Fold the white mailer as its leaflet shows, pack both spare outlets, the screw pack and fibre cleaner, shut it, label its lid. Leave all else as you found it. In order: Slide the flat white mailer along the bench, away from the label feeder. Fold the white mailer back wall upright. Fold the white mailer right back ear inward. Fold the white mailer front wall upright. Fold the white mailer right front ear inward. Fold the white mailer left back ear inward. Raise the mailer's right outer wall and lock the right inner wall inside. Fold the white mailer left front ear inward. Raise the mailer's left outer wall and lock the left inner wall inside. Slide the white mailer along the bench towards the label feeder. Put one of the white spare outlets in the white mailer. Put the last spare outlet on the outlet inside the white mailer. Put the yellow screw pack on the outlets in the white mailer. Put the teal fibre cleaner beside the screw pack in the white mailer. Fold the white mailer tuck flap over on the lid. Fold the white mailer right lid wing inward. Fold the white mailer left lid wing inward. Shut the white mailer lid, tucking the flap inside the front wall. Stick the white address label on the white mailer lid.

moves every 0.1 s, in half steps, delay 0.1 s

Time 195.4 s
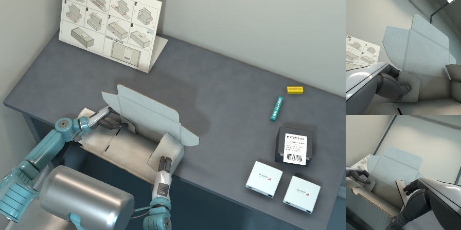C558 R481893434491575566533440573091t515494624i521602625m504598625e502907325 L450904491591535477460553425000t525454621i524438626m505445623e361892424

R501502506500494496500i501487500m500488500e526496510
R502502504i501487500m500495500
R502502504502496499500i500493500m500495500
R502502505502494499500i500493501m500495500 Li495525489m500501500
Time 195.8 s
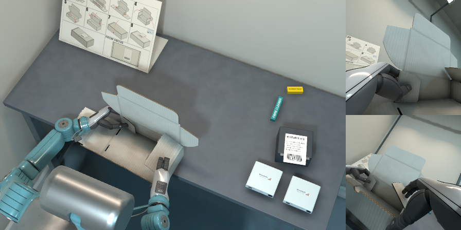C558 R481893436493575566530438573082t515493624i521592625m504588625e506907328 L450904491591535477460553425000t525454621i525438626m505445623e361892424

R502504505501494497500i500493501
R502504505499494498500t500510502i500492500
R501504506499494498500t500523503i500484499m500494499 Lt496481489i504521492m500504498
R502502505501494497500t501535502i500477498m500490498
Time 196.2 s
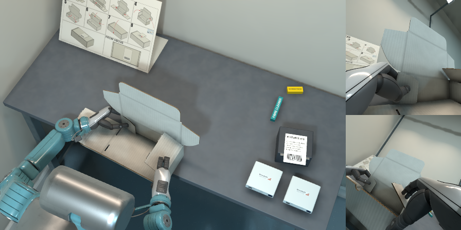C558 R481893437492574567526437573078t515493625i521588625m504585625e508906328 L450904490591535476460553425000t520454621i515439625m504444624e361892424

R502500505502494499500t501528502i500482499m500492499
R502498505502496499500t503519500i500488499m500493499
R501498506502496499500t504508499i500495499 Lt495482490i501523490
Rt504502499i500500499m500498500
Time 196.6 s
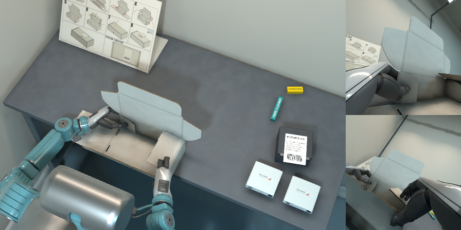C558 R482893437491573567523436573051t513510627i521573625m504577624e511905328 L449905491591535477460552425000t521453620i519438626m504444624e361892425

Rt504497499i500504500m500501501
Ri500505501m500502501
Rt500500499i500501501m500500501 Li504522491
hold
